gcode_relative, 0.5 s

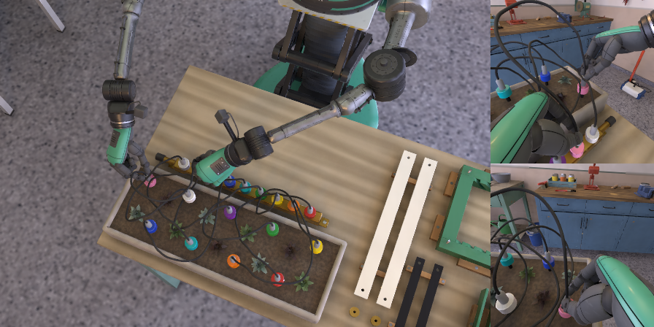R 741 -237 146, 14 53 -84, 97 -25 0, 0, tips 16 35 125, 16 56 126, 7 44 72, -10 42 63, -22 40 57. L 652 -129 118, -21 -57 -80, -94 34 0, 0, tips 17 -39 125, 16 -55 126, 7 -45 65, -10 -42 58, -22 -41 53. Base. Camera 1035 269 1413, -31 -20 -93, -40 92 -7

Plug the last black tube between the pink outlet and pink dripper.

T1 G91 G1 X-0.4 Y-1.3 Z1.8 A0.0 B0.0 C0.0 S5.9
T1 M100 (thumb) 0.0 -1.2 0.0
T1 M100 (index) -0.1 1.8 0.0
T1 M100 (ring) 0.0 -1.0 0.7
T1 M100 (little) -0.3 0.1 1.1
